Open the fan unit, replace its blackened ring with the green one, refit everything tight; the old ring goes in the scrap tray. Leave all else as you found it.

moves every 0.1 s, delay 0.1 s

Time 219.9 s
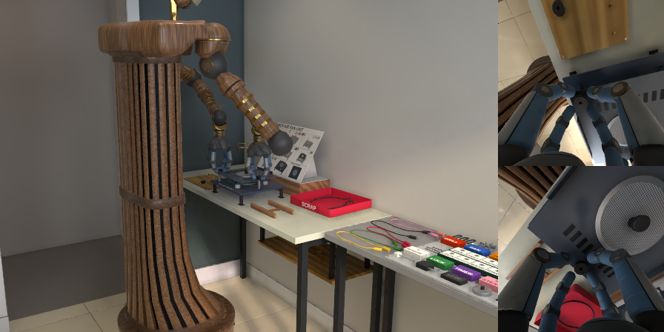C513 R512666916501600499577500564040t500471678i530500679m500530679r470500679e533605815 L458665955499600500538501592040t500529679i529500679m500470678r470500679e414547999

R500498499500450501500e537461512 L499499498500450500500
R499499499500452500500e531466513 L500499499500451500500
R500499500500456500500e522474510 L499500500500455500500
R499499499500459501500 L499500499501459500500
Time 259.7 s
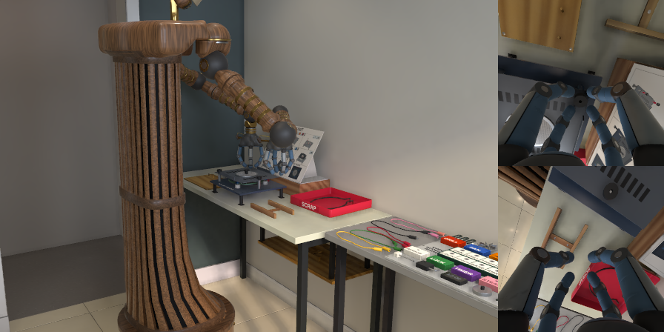C513 R536652888500600500595500530043t500468679i532500679m500531679r468500679e533590784 L501665981500600500491500600040t500529679i530500679m500470679r470500679e420553999

L499500500500450500500
L499499500501450500500
L498499499500450500500
L498499500500450500500e489524492
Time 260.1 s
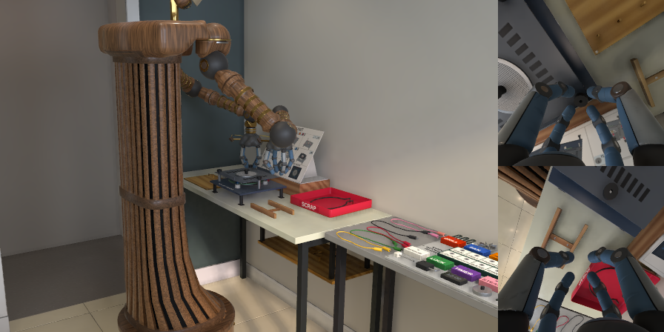C513 R536652888500600500595500530043t500468679i532500679m500531679r468500679e533590784 L501665981500600500423500564040t500529679i530500679m500470679r470500679e414563999

L499500500500451500500
L499499500501451500500
L498500500501450500500e491526488
L499500499500450500500
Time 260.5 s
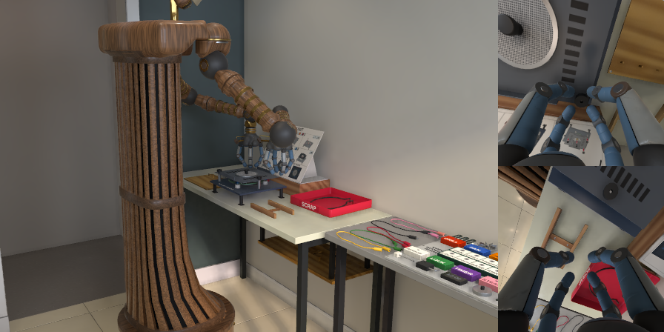C513 R536652888500600500595500530043t500468679i532500679m500531679r468500679e533590784 L501665981500600500400500492040t500529679i530500679m500470679r470500679e408575999

L499499500500450500500
L498499500501450500500e492528483
L498499500501450500500
L499500500500451500500e493528479
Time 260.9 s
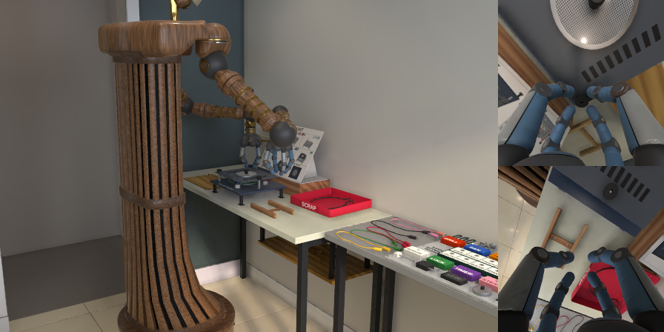C513 R536652888500600500595500530043t500468679i532500679m500531679r468500679e533590784 L501665981500600500435500424040t500529679i530500679m500470679r470500679e403588999

L499500499500455500500t500497500i497500500m500503500r504500500
L499500499501473500500t500491500i492500500m500508500r509500500
L499499500501491499500t500489500i489500500m500511500r511500500
Lt500498499i497500499m500503499r503500498
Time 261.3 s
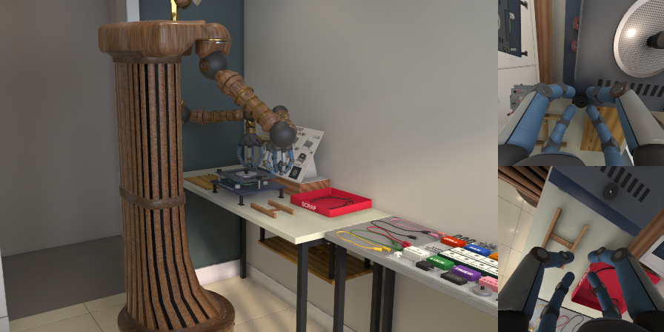C513 R536652888500600500595500530043t500468679i532500679m500531679r468500679e533590784 L501665981500600499492499400034t500526679i528500679m500473679r473500679e400599999

L498500500500507500500t500496497i492500496m500508496r509500495e503493506
L499500500500528500500t500492495i488500493m500512493r515500492
L499499500500546500500t500489494i485500492m500516491r517500491e509471522
L499499500500552500500t500492496i489500494m500512494r515499493
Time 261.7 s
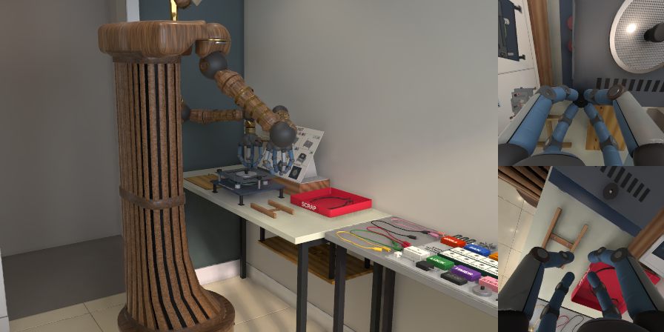C513 R536652888500600500595500530043t500468679i532500679m500531679r468500679e533590784 L500665981500600500474500403022t500521677i520500677m500479677r479500678e401595999

L500499500500554500500t500491495i487500493m500514492r516499491e512467522
L499498500500553500500m500513493r515499492
L499498500499552500500e513470517
L500498500499552500500
